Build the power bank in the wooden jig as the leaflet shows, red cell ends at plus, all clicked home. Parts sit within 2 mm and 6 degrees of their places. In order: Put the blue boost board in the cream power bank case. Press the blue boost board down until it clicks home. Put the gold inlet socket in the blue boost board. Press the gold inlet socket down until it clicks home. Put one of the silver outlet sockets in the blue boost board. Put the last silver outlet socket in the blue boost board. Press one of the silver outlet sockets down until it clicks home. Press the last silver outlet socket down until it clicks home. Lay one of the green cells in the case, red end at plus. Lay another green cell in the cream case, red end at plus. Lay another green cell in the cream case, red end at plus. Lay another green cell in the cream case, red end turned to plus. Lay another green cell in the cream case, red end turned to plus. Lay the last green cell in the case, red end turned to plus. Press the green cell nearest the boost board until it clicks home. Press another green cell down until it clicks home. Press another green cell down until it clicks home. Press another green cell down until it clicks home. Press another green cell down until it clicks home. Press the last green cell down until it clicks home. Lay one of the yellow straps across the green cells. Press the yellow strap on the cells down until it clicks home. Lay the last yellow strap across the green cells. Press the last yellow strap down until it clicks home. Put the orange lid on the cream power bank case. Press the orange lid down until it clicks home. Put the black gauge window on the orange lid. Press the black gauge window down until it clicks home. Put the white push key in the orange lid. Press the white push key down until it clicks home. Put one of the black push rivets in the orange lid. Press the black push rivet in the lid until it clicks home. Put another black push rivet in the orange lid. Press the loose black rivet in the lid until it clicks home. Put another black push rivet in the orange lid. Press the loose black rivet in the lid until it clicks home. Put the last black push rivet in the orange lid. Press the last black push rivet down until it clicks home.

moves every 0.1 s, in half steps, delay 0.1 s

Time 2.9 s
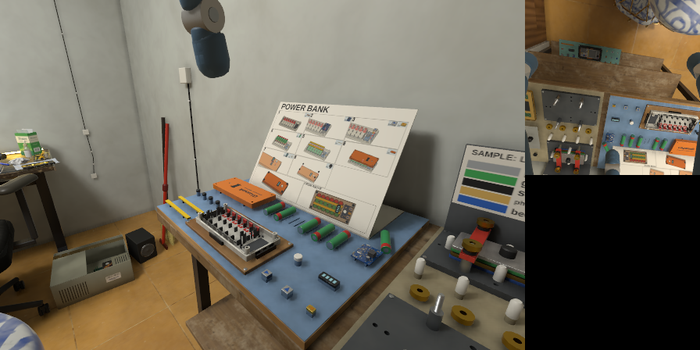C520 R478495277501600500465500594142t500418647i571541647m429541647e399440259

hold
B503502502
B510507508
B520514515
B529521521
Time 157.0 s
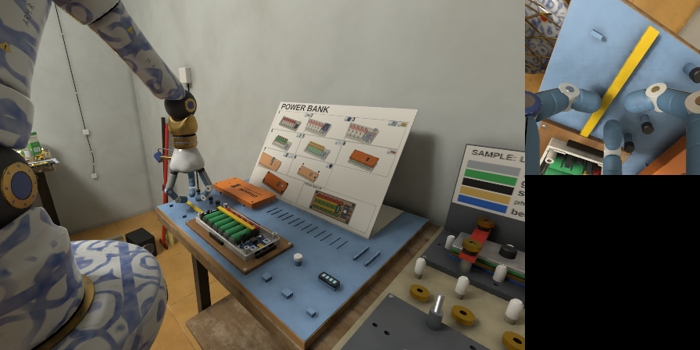C520 R451572412501600501575499566025t500480633i518510632m482510633e419454361

R505500494
hold
hold
R509506491
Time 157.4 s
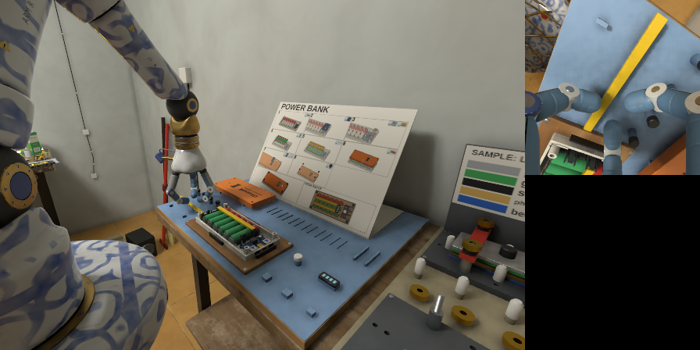C520 R451572411501600501575499566025t500480633i518510632m482510633e419454360

R516514483
R513520486
R504524495
R500516500
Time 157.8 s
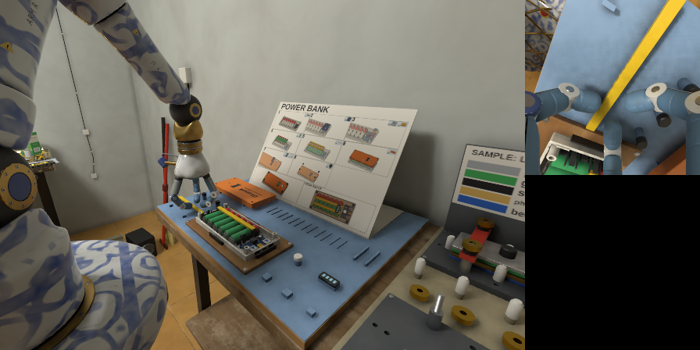C520 R454576408501600501575499566025t500480633i518510632m482510633e421455362

R500506500
hold
Rt500503500i498499500m502498500
Rt500506500i496498500m504497500
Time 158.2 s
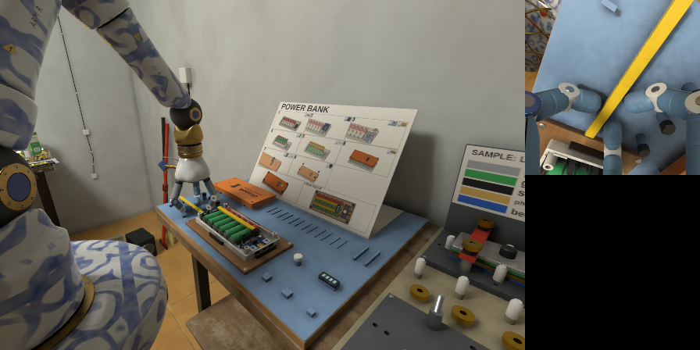C520 R454577408501600501575499566024t500480633i518510632m483510633e421455362

hold
Rt500504500i496498500m505498500
Rt500499500i496497500m504498500
Rt500500499i499499499m502499499
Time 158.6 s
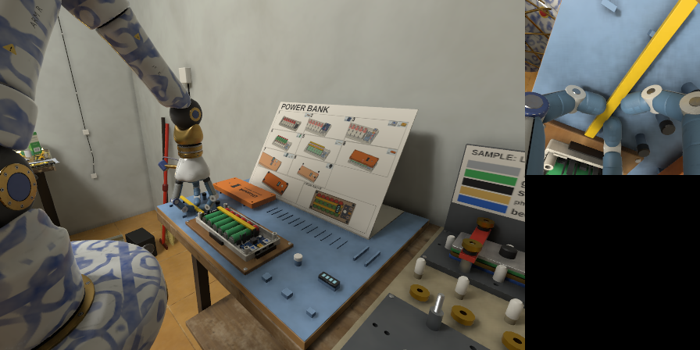C520 R454577408501600501575499566015t500485633i514508633m487508633e421455362

Rt500502498i498498498m502498498
hold
Rt500503499i498498499m502498498
Rt500503499
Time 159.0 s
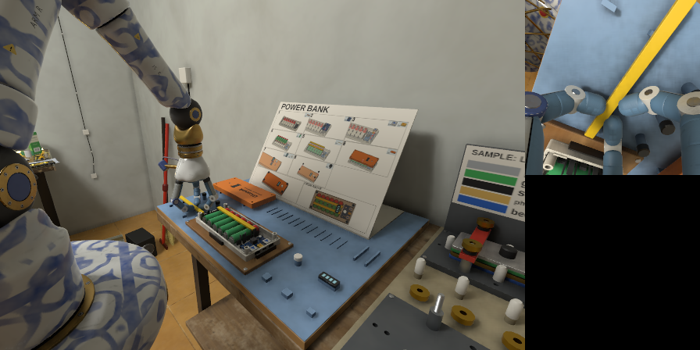C520 R454577408501600501575499566013t500485632i513507632m488507632e421455362

hold
R500498500
R500494500
R500488500
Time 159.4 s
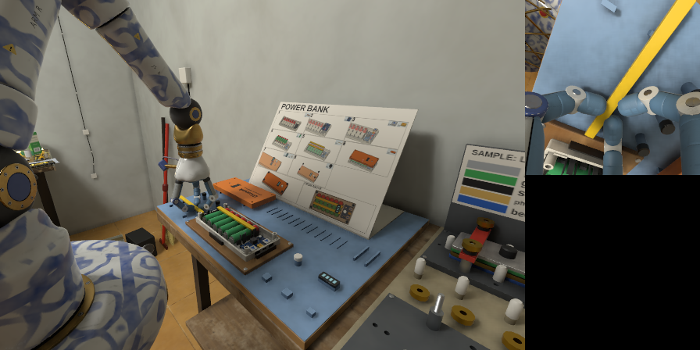C520 R454577408501600501575499566012t500485633i512507632m489507632e421455362

R502470496
R507456490t500502499i498499499m502499499
R528458467
R550468441
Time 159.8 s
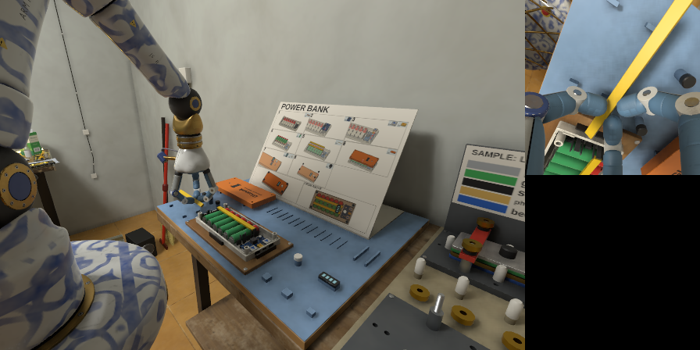C520 R456569405501600501575498566010t500486632i511507631m490507631e422451356

R565484422t500503499
R571494414
R570500417
R560502428
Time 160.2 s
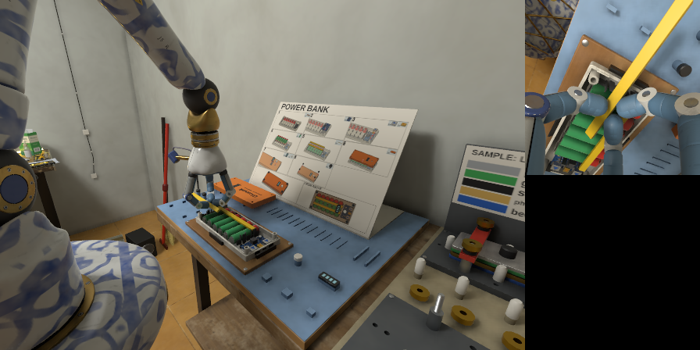C520 R471567388501600501575498566009t500486633i511507631m490507631e429446347

R542508449e515500496
R526512470
R512510488
hold
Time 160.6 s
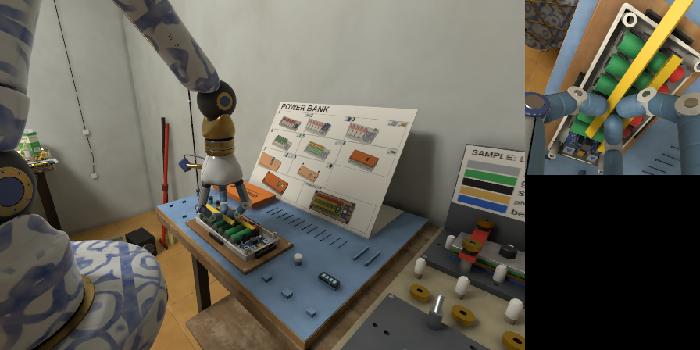C520 R477569380501600501575499566009t500486633i511507631m490507631e432447347

hold
hold
R500502500
R500506500
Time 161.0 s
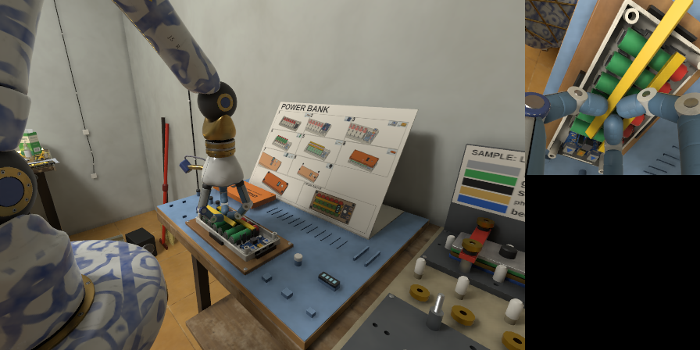C520 R477569380501600501575499566009t500486633i511507631m490507631e432447347

R500510500498500499500
R500512500
R500510500499498497500
R500498500500500500500
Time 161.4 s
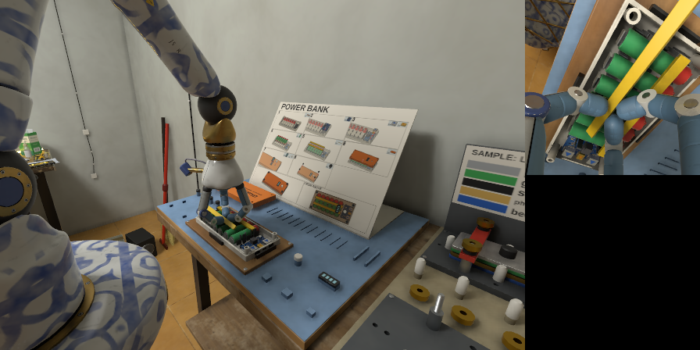C520 R477571380502600500575499566009t500487632i509508630m491507631e432447349

hold
hold
hold
R500500500
hold
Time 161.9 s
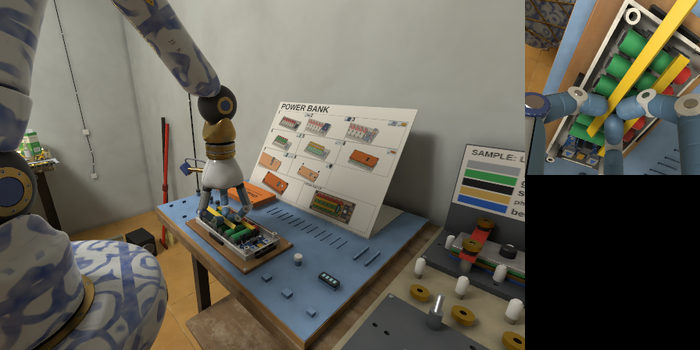C520 R477571380501600500575499566008t500487633i510507630m491507631e432447348

hold
R500496500
R500492500
hold
hold
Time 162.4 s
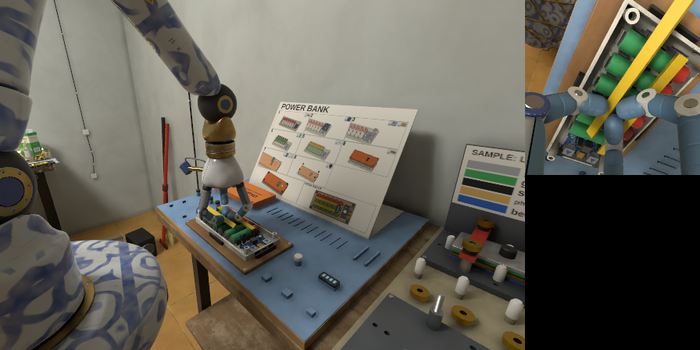C520 R477570380501600500575499566008t500487633i510507631m491507631e432447348

hold
R500500500499500497500
R500502500497502497500
R500506500497502497500
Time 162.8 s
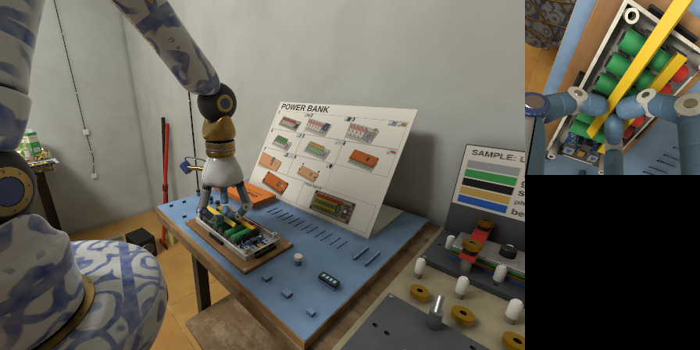C520 R477570380503600499575498566008t500487633i510507631m491507631e432447348

R500510500
R500512500
R500500500
R500498500
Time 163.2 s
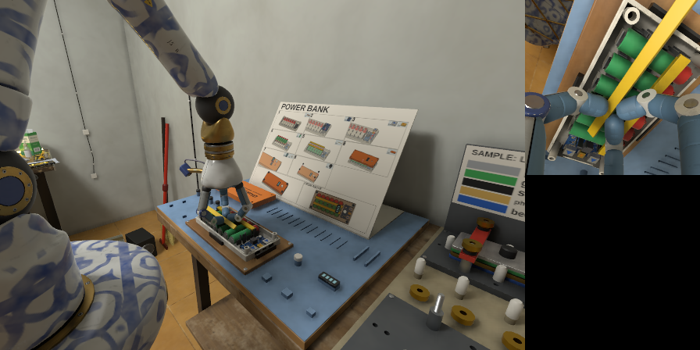C520 R477571380504600498576498565009t500487632i510508630m491507631e431447349

hold
hold
hold
hold
R500496500
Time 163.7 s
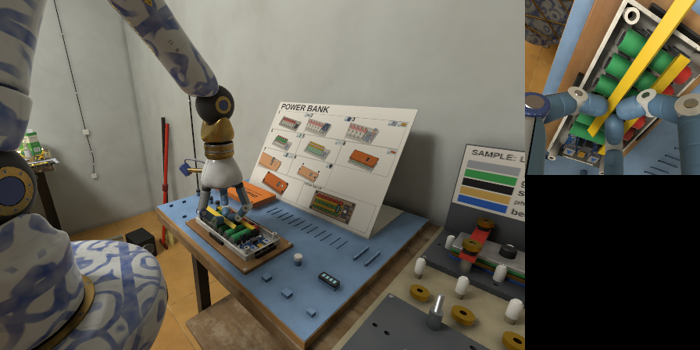C520 R477571380504600498576498565008t500487633i510507630m491507631e431447349

R500492500
hold
hold
hold
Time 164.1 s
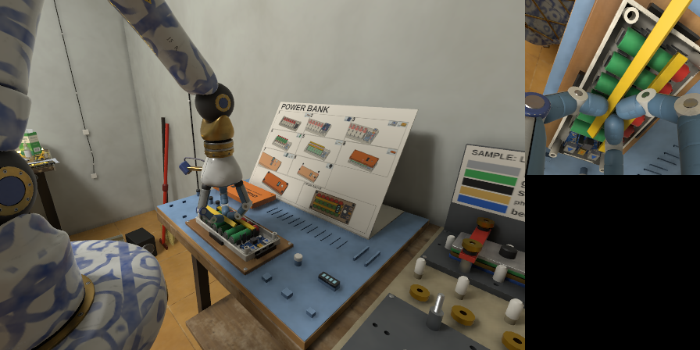C520 R477570380504600498576498565008t500487633i510507631m491507631e431447348

R500500500501500503500
R500500500506500507500
R500502500506500505500
R500506500505500504500
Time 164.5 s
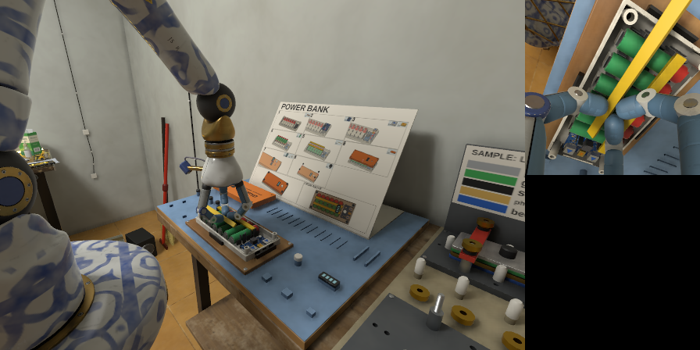C520 R477570381501600500576499565008t500487633i510507631m491507631e432447348

R500510500
R500510500
R500498500
hold
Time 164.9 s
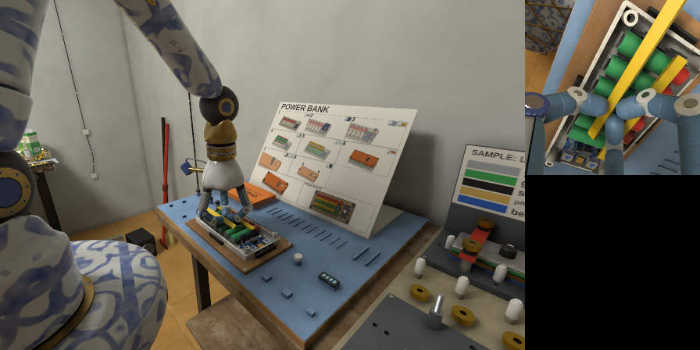C520 R477571381500600502576499565008t500487632i510507630m492507630e434447348

hold
hold
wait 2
R500496500
R500494500
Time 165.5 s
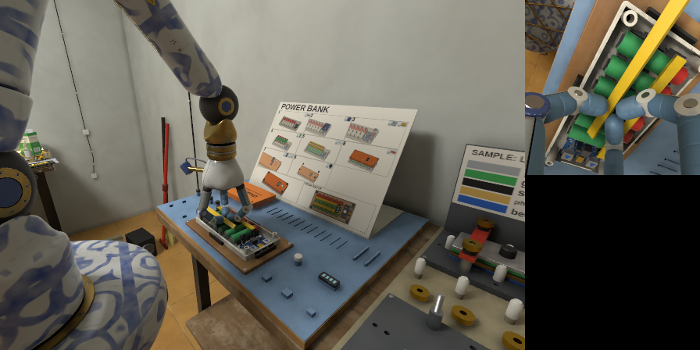C520 R477571381500600502576499565008t500487633i509507630m491507630e434447347

R500494500
hold
hold
hold
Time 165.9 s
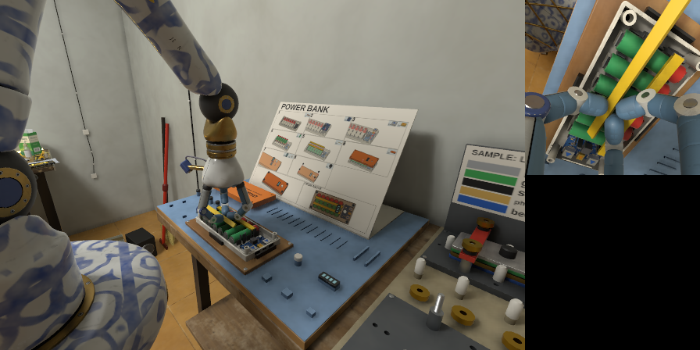C520 R477570381500600502576499565008t500487633i509507630m491507630e433447347

R501500498497502497500
R502500496494504493500
R499502497492502494500
R500506500
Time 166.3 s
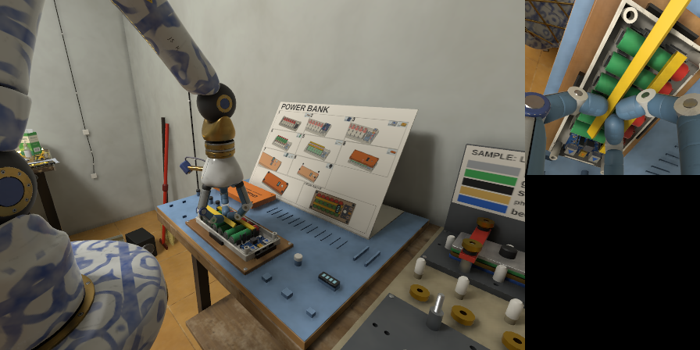C520 R477570380503600499577499564008t500487633i509507630m491507630e432447348

R500510500499500497500
R501512498499500497500
R500500500500500500500
R500498500
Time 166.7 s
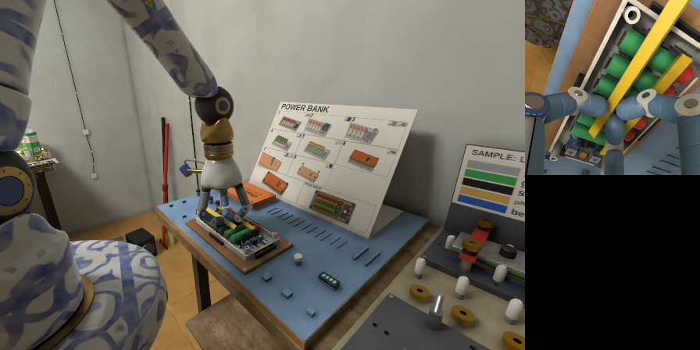C520 R477571380504600497577499564008t500487632i509507630m491507630e431448349

hold
hold
hold
hold
R500496500
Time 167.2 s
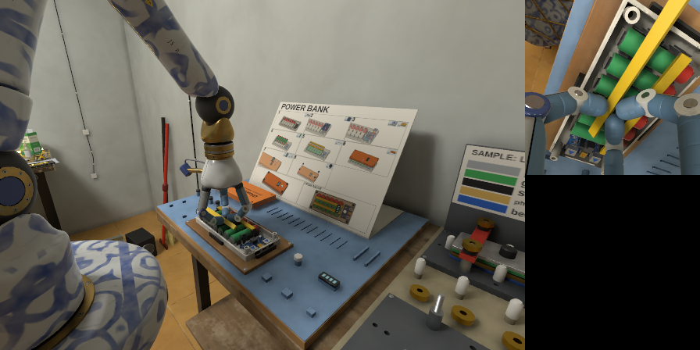C520 R477571380504600498577499564008t500487633i509507630m491507631e432447349

R500492500
hold
hold
hold
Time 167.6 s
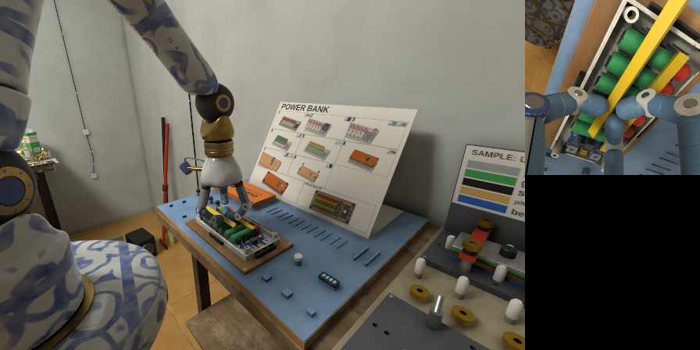C520 R477570380504600498577499564008t500487633i509507630m491507631e431447348

R500502500
R500506500498502499500
R500510500498504499500
R499510502499504497500
R500500500500500500500
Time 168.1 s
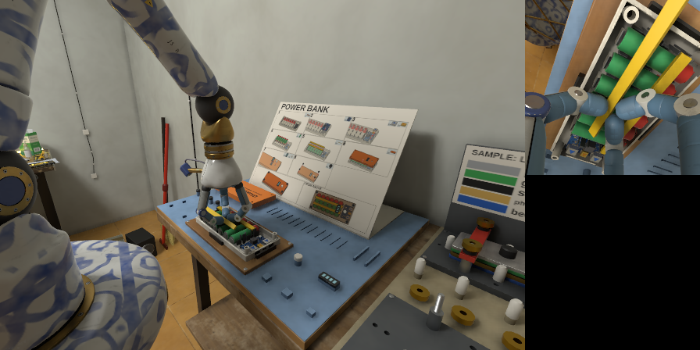C520 R477571380504600497578499563008t500487632i509507630m491507631e431448350

hold
hold
hold
R500500500
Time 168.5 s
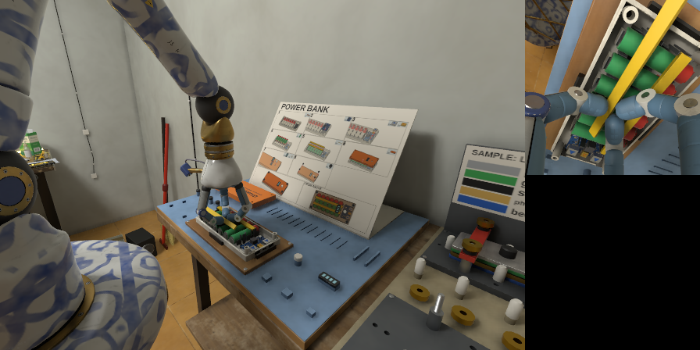C520 R477571380504600497578499563008t500487633i509507630m491507631e431448350

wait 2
R500494500
R502486501
R523484503499500502500
R550486507496500505500
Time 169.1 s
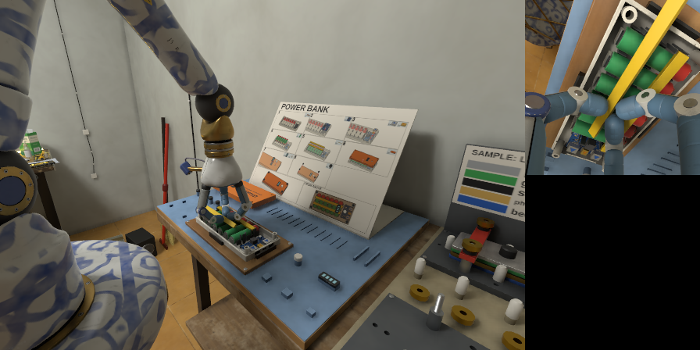C520 R478569380504600497578499563008t500487633i509507630m491507631e432447349

R586494514490502509500
R612504519488502512500
R618516520487502514500
R608524518488502512500
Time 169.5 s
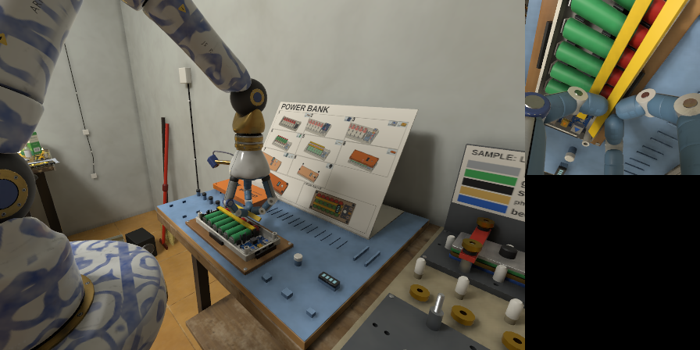C520 R497568383496599490578510562008t500487633i509507630m491507631e446458361

R572534510
R532540506499500502500
R508526501500500500500
hold
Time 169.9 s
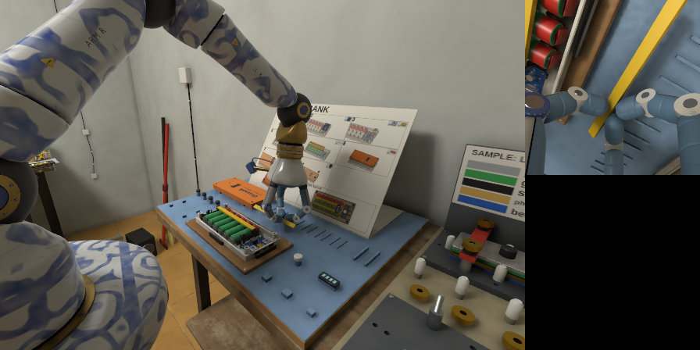C520 R510575385491598485578517561008t500487633i509507630m491507631e455467367

R498500499
hold
hold
hold
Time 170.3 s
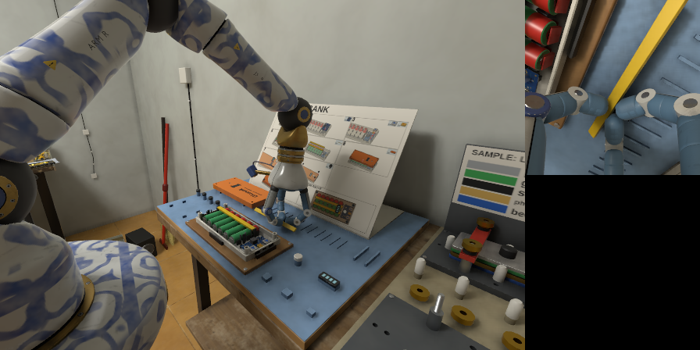C520 R510576385491598485578516560008t500487633i509507630m491507631e455467367

R500502500
R500506500
R500510500
R498510499
R498508499
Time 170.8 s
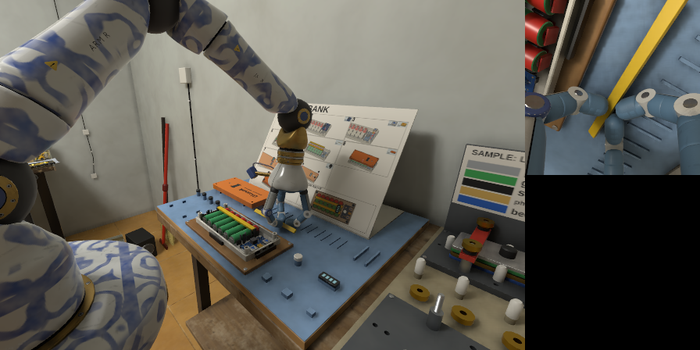C520 R510577385491598485578516561008t500487633i509507630m491507631e455468368

hold
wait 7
Rm500498500
Rt500501499i502500501m498499501
R500498500t500498500i504501502m496500502
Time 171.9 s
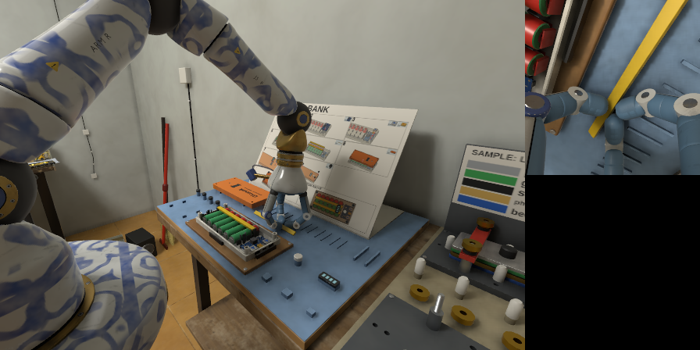C520 R510578385491598485578516561008t500487633i509507630m491507631e455468368

Rt500497500i505501502m495501502
Ri504502502m495502502
Ri502501501m497501501
Rt500497499i503502500m497502500
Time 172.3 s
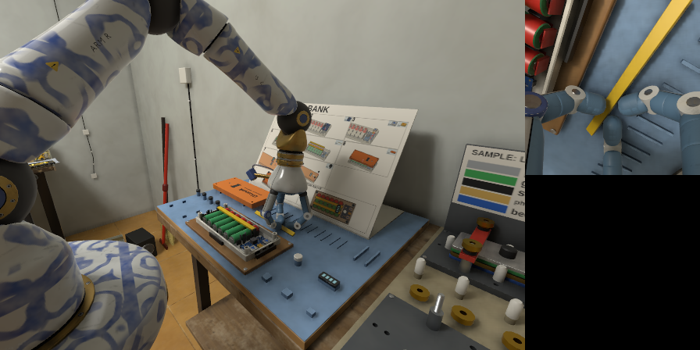C520 R510578385491598485578516561016t500484633i514508632m486508633e455468368

Rt500496500i504502500m496502500
hold
hold
Rt500499500
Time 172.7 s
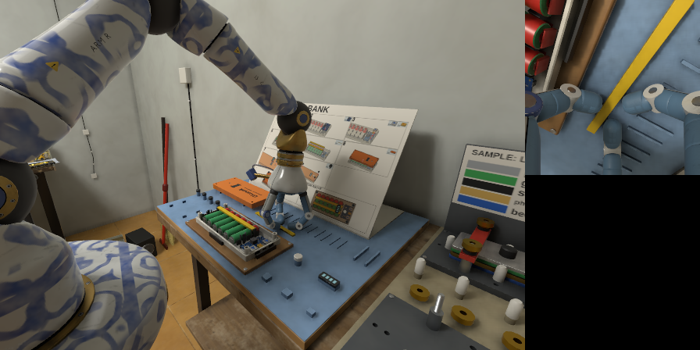C520 R510578385491598485578516561022t500480633i516509632m483510633e455468368

hold
Ri501501501
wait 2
R500496500
R500492500501502498500
R497490503501518494500
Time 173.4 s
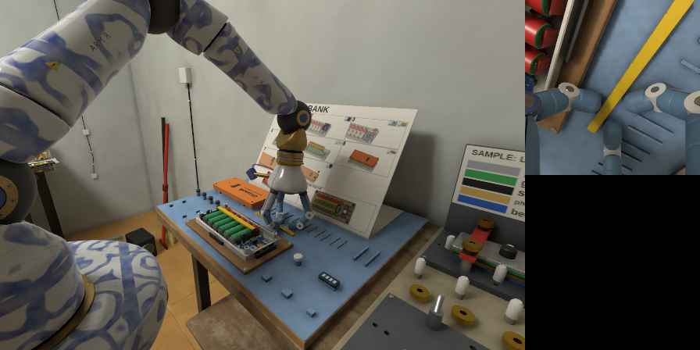C520 R510577385492599485578516560025t500480633i518510633m482510633e455467368

R491488505501536492500
R489492506504552491500
R489496506506562487500
R489500506506564487500
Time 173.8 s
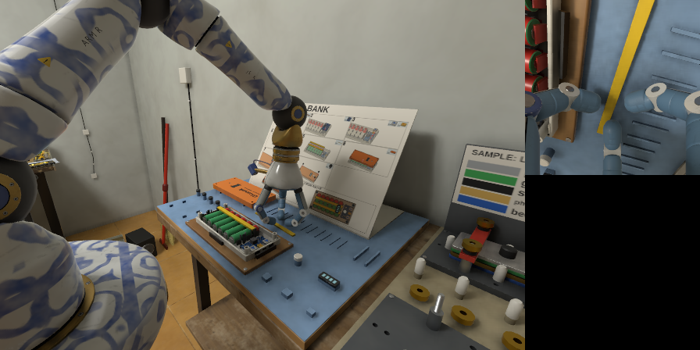C520 R508576386495599490595508529025t500480633i518511633m482510633e450465368

R488500508507564490500
R488500508507564490500
R488500508509564491500
R489500506508554492500e475496506
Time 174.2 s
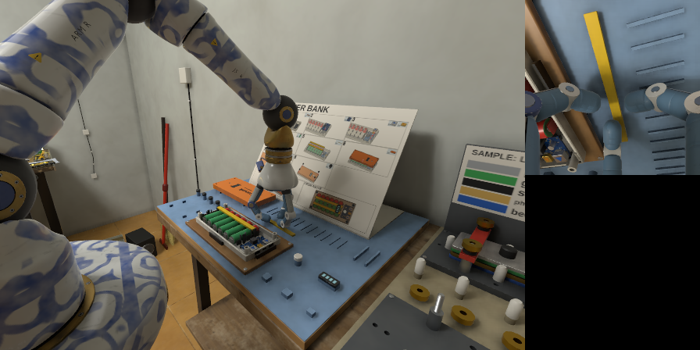C520 R506576388499600496599501487025t500480633i518511633m482510633e446464368

R492500503506540496500e480500506
R497500503503522499500
hold
hold
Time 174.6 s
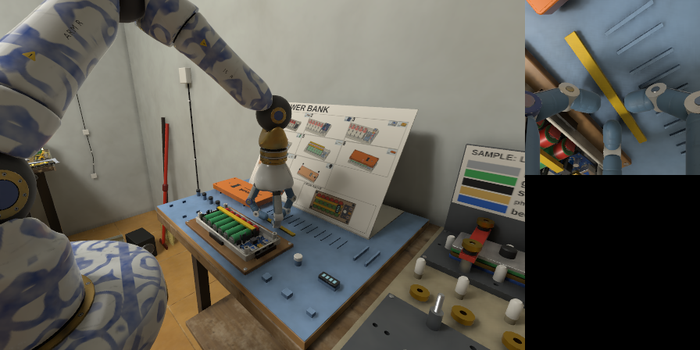C520 R504576389501600500593500463025t500480633i518511633m482510633e442464369

R498512499
R498520499t500503500i497498500m503499500
R500516500t500505500i495497500m505497500
Rt500505500
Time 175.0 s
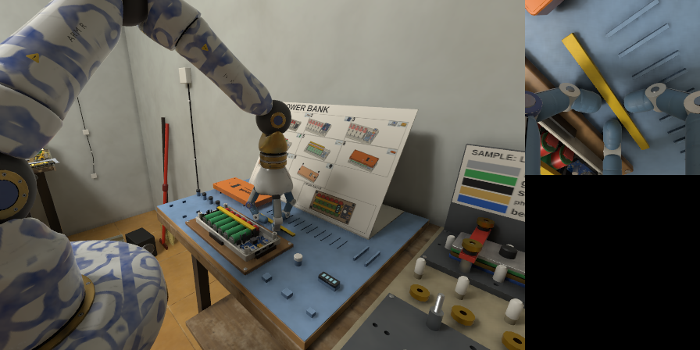C520 R504578389500600500593500463023t500481633i517510633m483510633e443465370

Rt500504500i495497500m505497500
Rt500504500
Rt500501499i497498498m503499498
Rm503499498
Rt500502498i495497497m504498497
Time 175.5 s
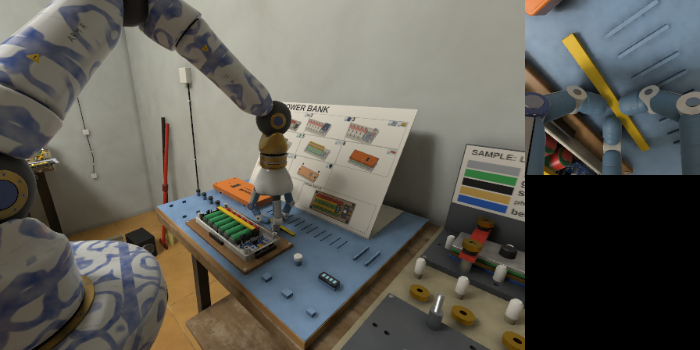C520 R504579389501600500593500463013t500486633i513508633m488507633e443465370

Rm504499498
hold
Ri496498498m503500499
hold
R500496500i496497498
R498488499
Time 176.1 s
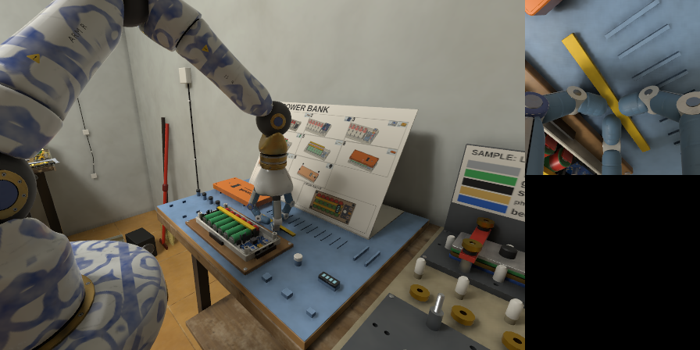C520 R504578389500600500593500463012t500486632i513508632m489506632e443465370

R491470496
R477456492
R442458478500498500500
R408470466500494500500
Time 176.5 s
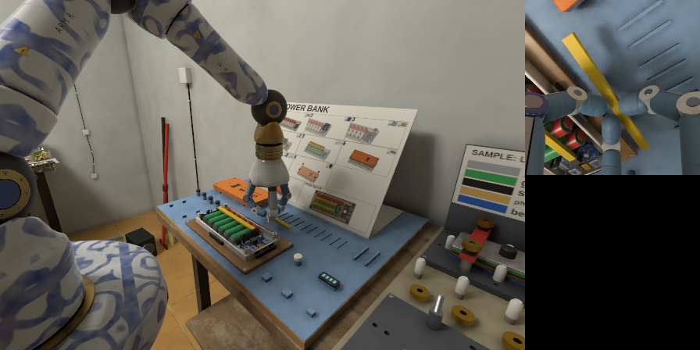C520 R500572388501600500593499463011t500486632i513507632m489505632e440461367

R395478460500494500500
R404484464497496501500
R431496474497496501500
R455508484
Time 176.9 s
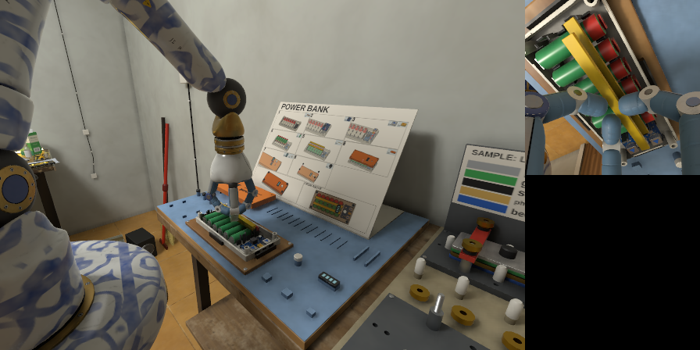C520 R479568380501600501595499467011t500486632i513507632m489505632e427448351

R479508493
R495502498
hold
hold
R500500500
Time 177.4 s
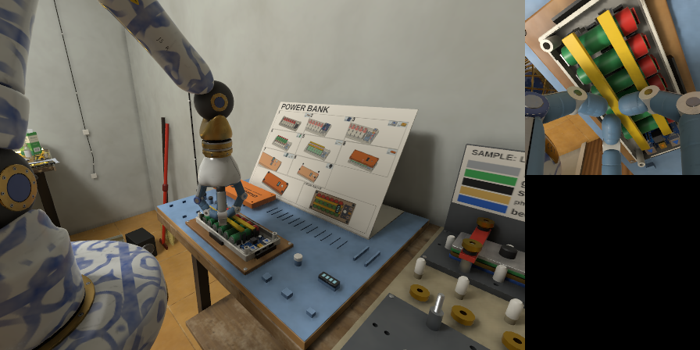C520 R476569379501600500595499468011t500486632i513507632m489505632e426448351

R500504500m503502499
R500510500
R500512500
R500510500m503499499
hold
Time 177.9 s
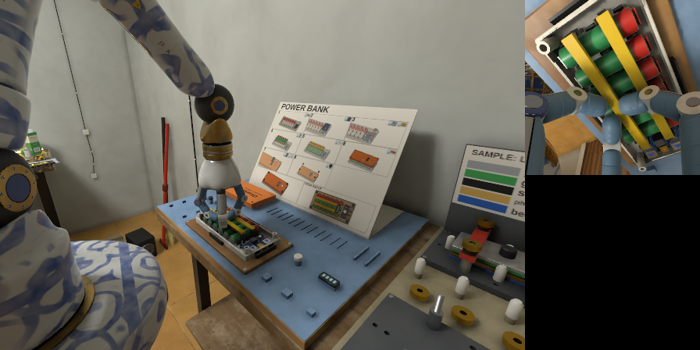C520 R476571379501600500595499467011t500486632i513508633m489506632e427449352

R500498500
hold
R500500500
hold
hold
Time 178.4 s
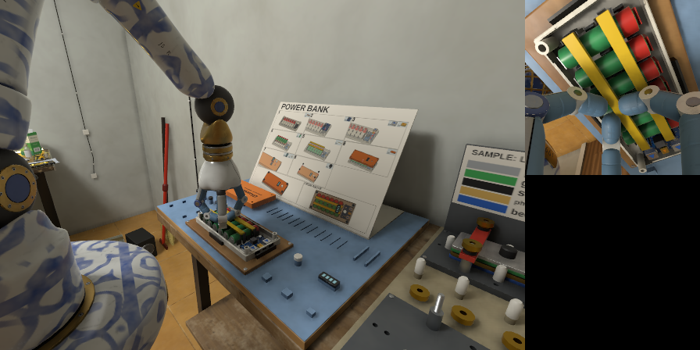C520 R476571379501600500595499468012t500486632i514508633m489505632e427449352

hold
Ri496498498m502500498
Rt500501500i499499500m501500500
Rt500499500i501500500m499500500
Rt500498500i501501500m499501500
Rt500497500i502501500m498501500
Rt500497500i503501500m497502500
Ri503501500
Ri502501500
Ri502501500
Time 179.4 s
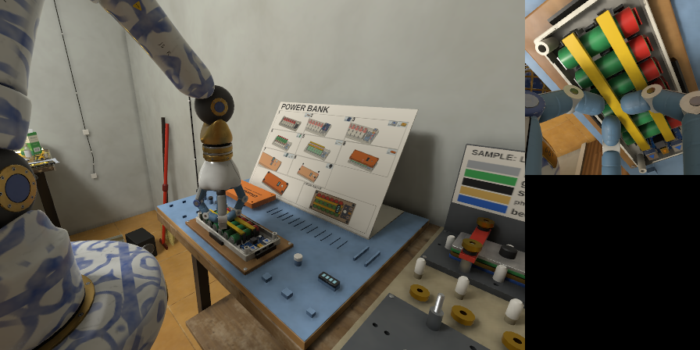C520 R476571379501600500595499468018t500483632i516509632m486507632e427449352

Ri502501500
hold
Ri501501501
Ri501501501
hold
R500494500
R500488500t500502501i499500501m502500501
R500490500t500504501i496498500m504499501
